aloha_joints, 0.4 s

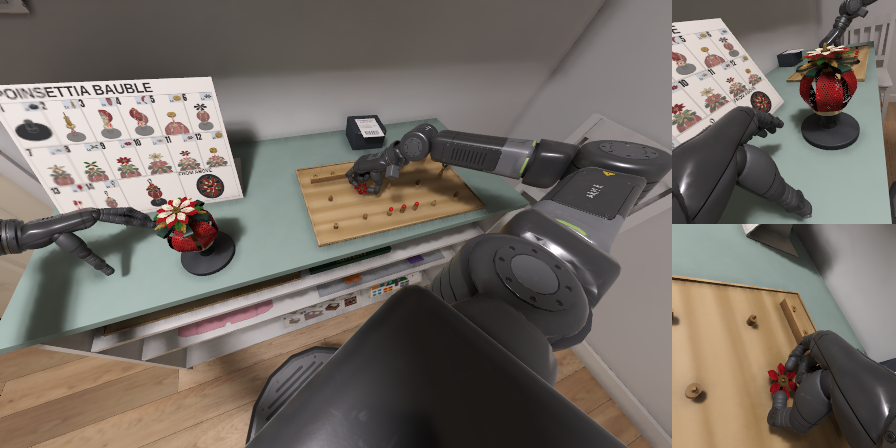R joints 94 100 -103 110 92 -39 -11, 389 -471 823, 0 0 -100, 95 30 0, 17, tips 17 23 107, 17 68 108, 6 44 68, -10 41 61, -21 40 55. L joints 67 21 -43 51 106 -86 -48, 562 84 861, -37 -39 -85, -31 91 -29, 96, tips 15 12 123, 21 -106 124, 4 -106 125, -13 -107 122, -28 -104 102. Torso joints 227. Base. Head -43 49. Camera 100 -55 1305, 40 -44 -80, -67 -74 7
[1.173, 0.366, -0.752, 0.894, 1.848, -1.502, -0.836, 1.00, 0.015, 0.012, 0.123, 0.021, -0.106, 0.124, 0.004, -0.106, 0.125, -0.013, -0.107, 0.122, -0.028, -0.104, 0.102, 1.635, 1.745, -1.804, 1.918, 1.601, -0.672, -0.191, 0.18, 0.017, 0.023, 0.107, 0.017, 0.068, 0.108, 0.006, 0.044, 0.068, -0.010, 0.041, 0.061, -0.021, 0.040, 0.055, 0.227, 0.000, 0.000, 0.000, -0.742, 0.855]

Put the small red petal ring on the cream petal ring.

[1.173, 0.366, -0.752, 0.893, 1.848, -1.502, -0.837, 1.00, 0.015, 0.012, 0.123, 0.021, -0.106, 0.124, 0.004, -0.106, 0.125, -0.013, -0.107, 0.122, -0.028, -0.104, 0.102, 1.645, 1.757, -1.773, 1.930, 1.610, -0.712, -0.188, 0.14, 0.017, 0.025, 0.105, 0.018, 0.064, 0.106, 0.006, 0.044, 0.069, -0.010, 0.041, 0.060, -0.021, 0.040, 0.055, 0.227, 0.000, 0.000, 0.000, -0.742, 0.855]
